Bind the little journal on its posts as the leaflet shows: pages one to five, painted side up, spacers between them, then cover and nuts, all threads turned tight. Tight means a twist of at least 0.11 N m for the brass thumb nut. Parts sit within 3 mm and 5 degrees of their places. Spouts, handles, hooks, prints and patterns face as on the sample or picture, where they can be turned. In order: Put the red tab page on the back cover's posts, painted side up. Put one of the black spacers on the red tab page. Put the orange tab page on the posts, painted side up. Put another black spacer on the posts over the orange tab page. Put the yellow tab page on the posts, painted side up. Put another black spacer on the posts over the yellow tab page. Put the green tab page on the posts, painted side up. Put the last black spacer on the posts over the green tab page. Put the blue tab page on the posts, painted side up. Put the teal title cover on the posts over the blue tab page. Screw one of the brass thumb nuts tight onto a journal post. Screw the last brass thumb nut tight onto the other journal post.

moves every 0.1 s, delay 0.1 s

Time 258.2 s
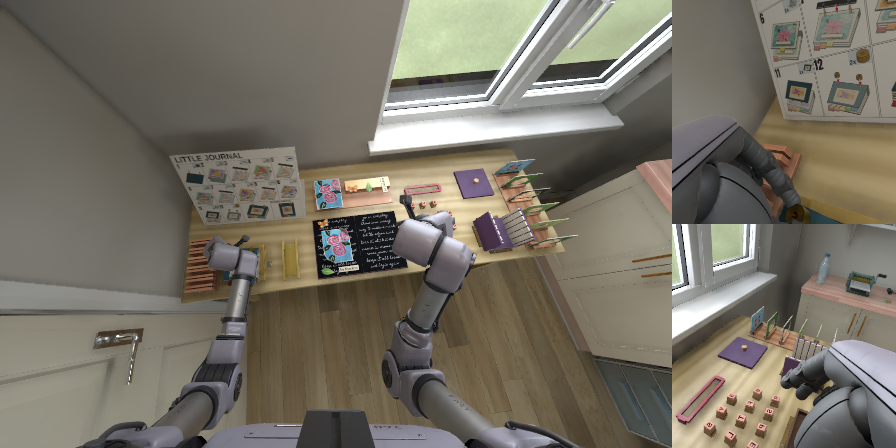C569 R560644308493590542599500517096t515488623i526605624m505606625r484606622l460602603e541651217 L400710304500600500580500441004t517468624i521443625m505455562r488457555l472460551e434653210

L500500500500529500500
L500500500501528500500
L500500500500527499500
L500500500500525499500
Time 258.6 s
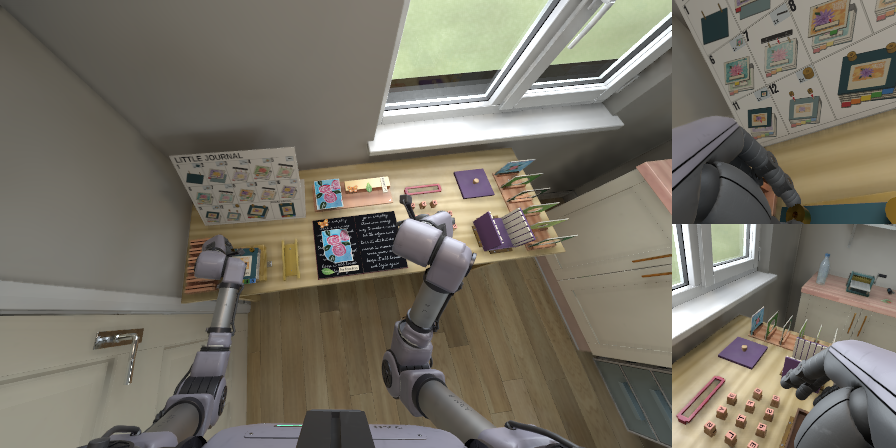C569 R560644308493590542599500517096t515488623i526605624m505606625r484606622l460602603e541651217 L400710304499600500550500413004t517468624i521442626m505455562r488457555l472460551e427652204

L500500500500523500500
L500501499500521500500
L500501499500520499500t503469486
L501500499500518499500
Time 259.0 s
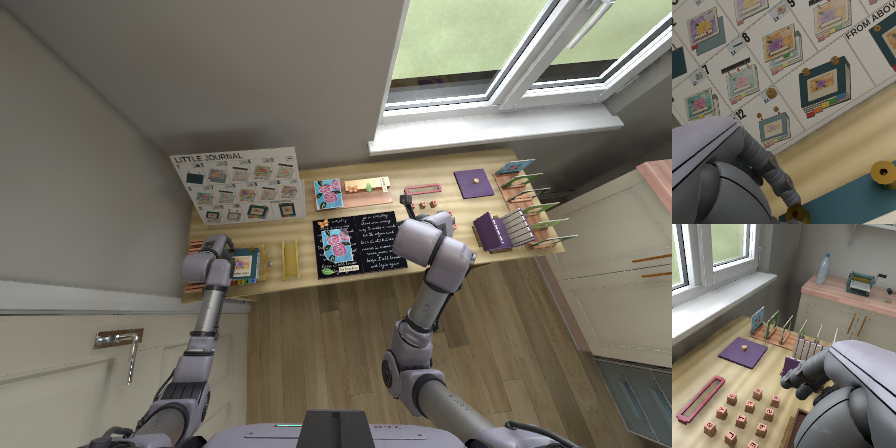C569 R560644308493590542599500517096t515488623i526605624m505606625r484606622l460602603e541651217 L400710305499600500519500402004t517467624i521442626m505455562r488457555l472460551e418650201

L500500499499518500500
L501501499499516500500
L500501500500515499500
L500500500500514499500
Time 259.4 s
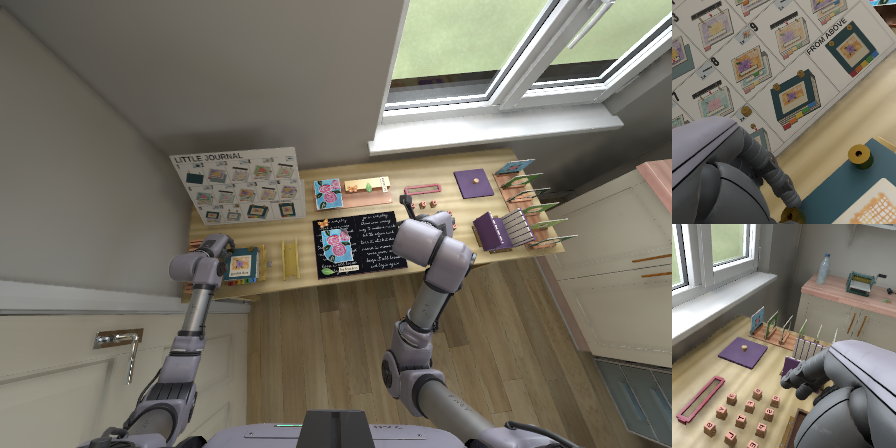C569 R560644308493590542599500517096t515488623i526605624m505606625r484606622l460602603e541651217 L401710305499600500494500400002t514467623i521444625m505455562r488457555l472460551e412647202

L500500500500514500500
L500500500500514500500
L500500500499514500500
L500500500499514500500
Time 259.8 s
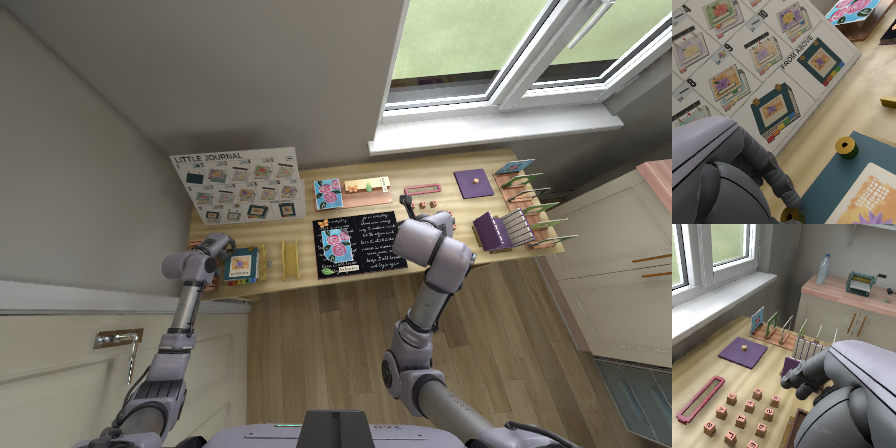C569 R560644308493590542599500517096t515488623i526605624m505606625r484606622l460602603e541651217 L401710305500600500473500404003t516467624i521444625m505455562r488457555l472460551e407645203

L500500500500515499500
L500500500500515499500
L500500500500514500500
L500500501500514500500
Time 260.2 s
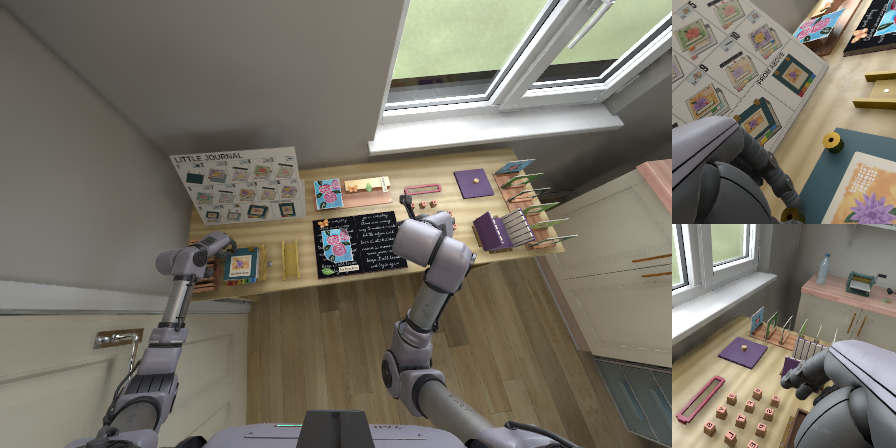C569 R560644308493590542599500517096t515488623i526605624m505606625r484606622l460602603e541651217 L401710305500600500453500412003t516467624i521444625m505455562r488457555l472460551e403643207

L500500500500513500500
L500500500500513500500
L500500500499513500500
L500500500499513500500
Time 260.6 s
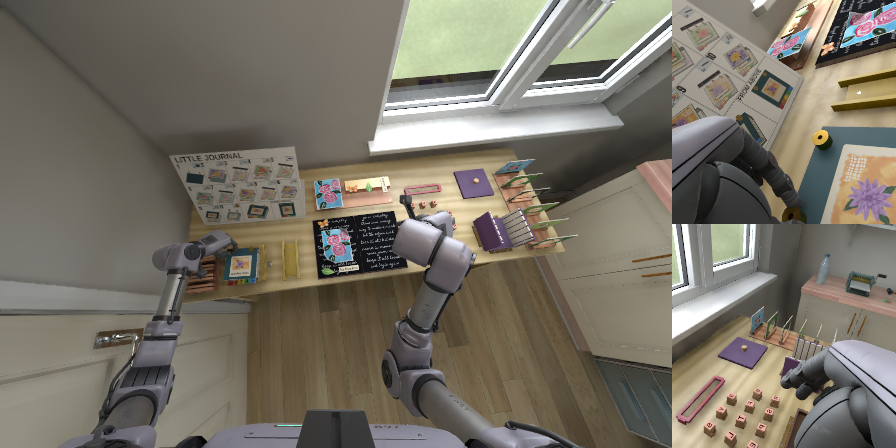C569 R560644308493590542599500517096t515488623i526605624m505606625r484606622l460602603e541651217 L401710305500600501437500422003t517467624i521443625m505455562r488457555l472460551e401642211

L500501499500512500500
L500501499500511500500
L500500499499511500500t501469486
L500500500500508500500
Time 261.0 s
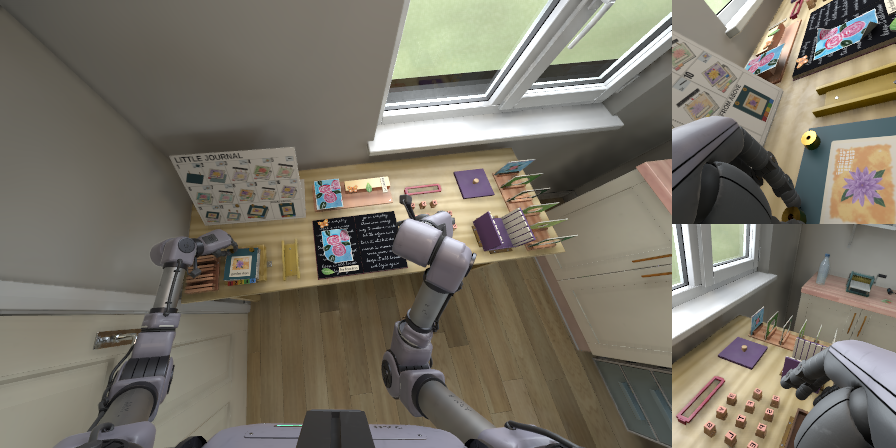C569 R560644308493590542599500517096t515488623i526605624m505606625r484606622l460602603e541651217 L401710305500600500425500434000t516466623i521446625m505455562r488457555l472460551e401641215

hold
Li498521487
L500501501t503508503i501490504m500502512r500503511l501502509
L500501502500500500500i501494504
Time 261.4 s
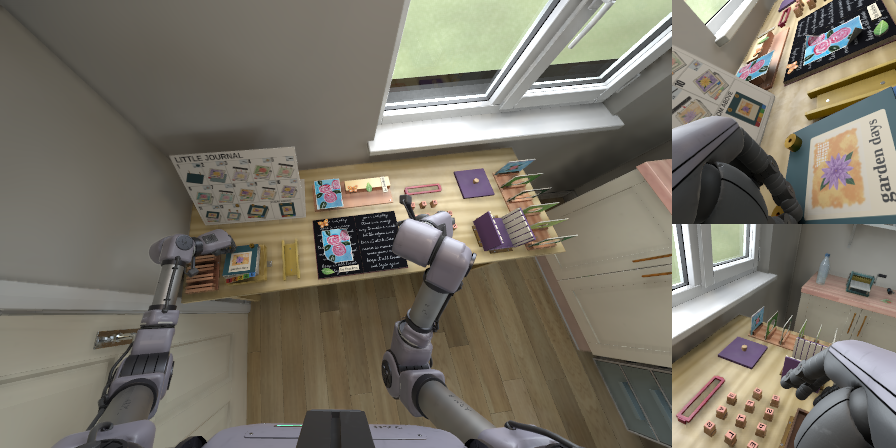C569 R560644308493590542599500517096t515488623i526605624m505606625r484606622l460602603e541651217 L401710304500600500421500438000t512459621i520454621m505455563r488457556l472460551e400640217

Lt502507503i500496504
L500501501
Lt501499501i500501500
Lt502486496i499511493m500500497r500500498l500500498
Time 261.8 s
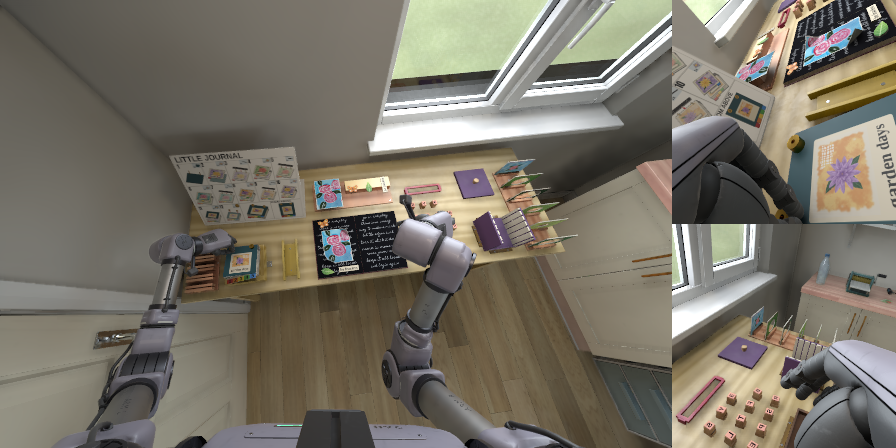C569 R560644308493590542599500517096t515488623i526605624m505606625r484606622l460602603e541651217 L401709305500600500421500439000t514463623i520452625m505457574r489460566l473462559e400640217

Lt504475489i499522485r500500497
L500500500500500500500t504471486i498525482m500500497l500500497
L501500501t505472486i498525484m500500497r500500497
Lm500500497r500500497l500500498
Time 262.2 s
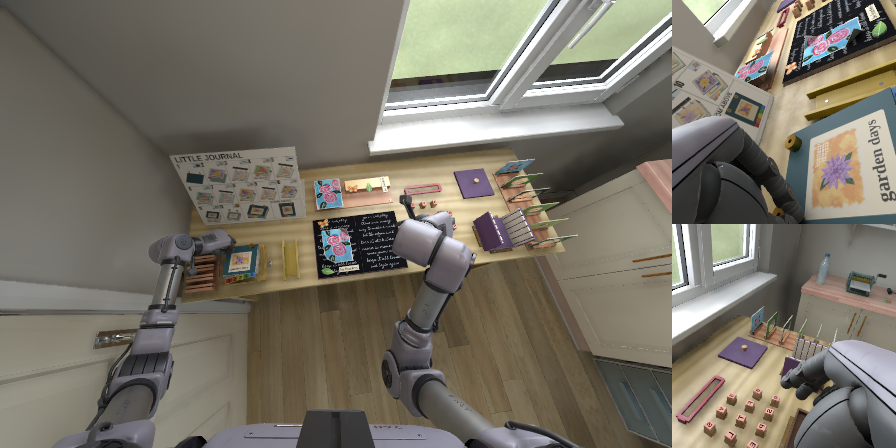C569 R560644308493590542599500517096t515488623i526605624m505606625r484606622l460602603e541651217 L401709304500600500421500439000t511458622i520455622m505457571r489460563l473462557e400640217

Lm500500497l500500498
Lt508481491i499512492m500500497r500500497l500500498
Lt507489496i500505497m500500497l500500498
L500500500t506494498i500501500m500500497r500499498l500499498
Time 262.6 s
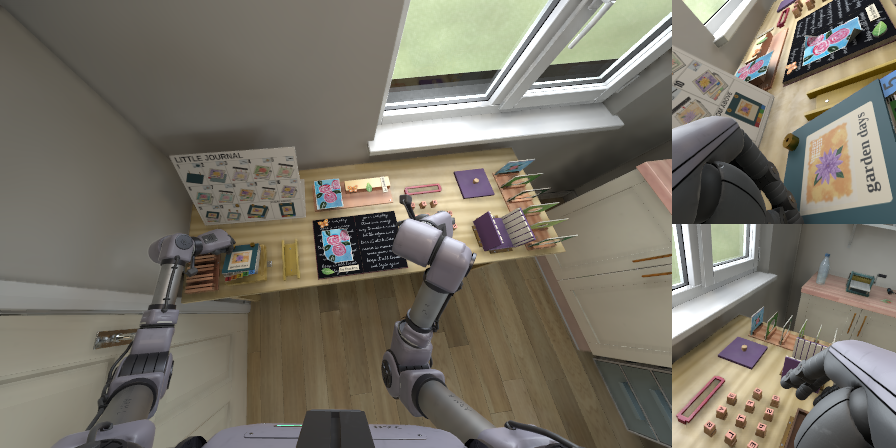C569 R560644308493590542599500517096t515488623i526605624m505606625r484606622l460602603e541651217 L401709304500600500421500439000t511452619i519465617m505457567r489460560l473462554e400640217

Lt504498500i500496503m500499499
Lt504504502i501492505m500499501r500499500l500499500
Lt503504502m500500503r500500502l500500502
L501501501i501493504
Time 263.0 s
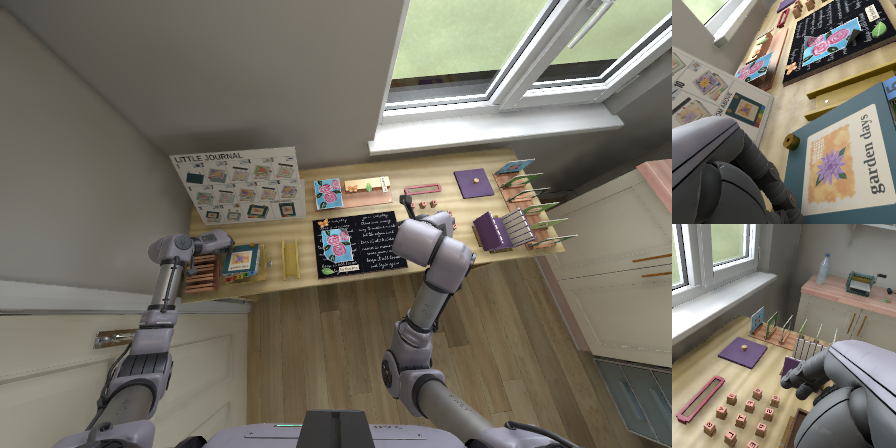C569 R560644308493590542599500517096t515488623i526605624m505606625r484606622l460602603e541651217 L401709304500600500421500439000t510454621i520461620m505456566r488459559l473461553e400640217

L501502502t502505502i501490504m500501503r500500503l500501503
L501503502t501510502i501483505m500500505r500501504l500501504
Lt501512502i502478505m500500506r500501505l500501504
Lt500512502i502478506
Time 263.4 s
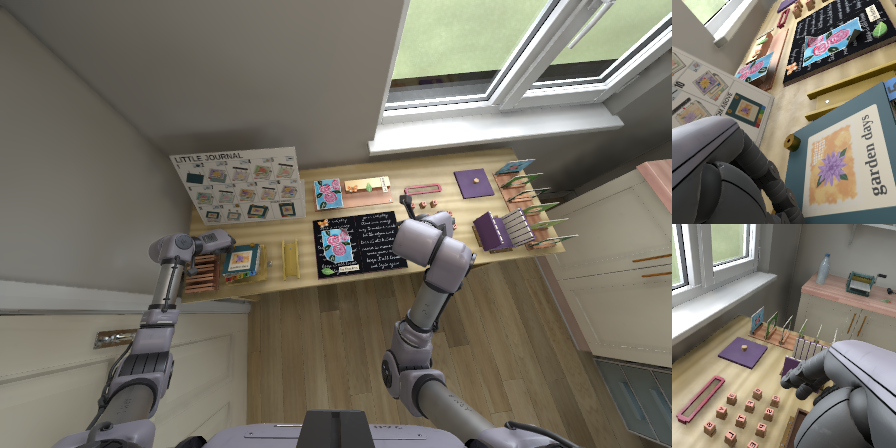C569 R560644308493590542599500517096t515488623i526605624m505606625r484606622l460602603e541651217 L401709305500600500421500439000t510456621i520460620m505457571r489460563l473462557e400640217

L500502501t500512503
Lt502507502i501488503l500500501
Lt503505502i501489503
Lt505506502i501488503
